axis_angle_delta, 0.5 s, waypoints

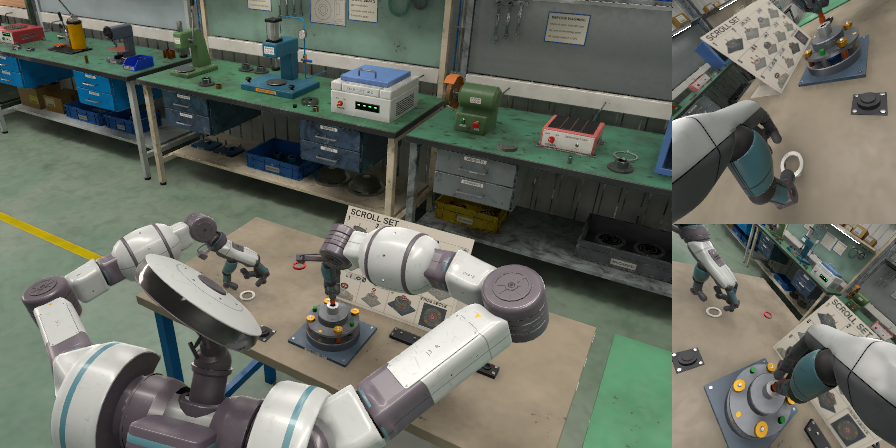R 678 -82 167, 0 0 -100, 96 29 0, 0, tips 21 49 153, 34 68 155, 9 69 154. L 785 238 42, 0 -1 -100, -48 88 -1, 33, tips 23 -22 138, 23 -96 140, 8 -55 93. Base. Camera -525 -457 1104, 83 25 -50, 29 -96 0

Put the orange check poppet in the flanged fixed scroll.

right position: 0.1 0.0 -0.8; rotation: 0.75 -0.66 0.01 0.5; thumb: 0.1 0.7 -0.2; index: -0.1 -0.4 -0.1; middle: 0.0 -0.2 -0.1
left position: 0.0 0.0 0.0; thumb: 0.0 0.0 0.0; index: 0.0 0.0 0.0; middle: 0.0 0.0 0.0
base: 0.0 0.0 0.0
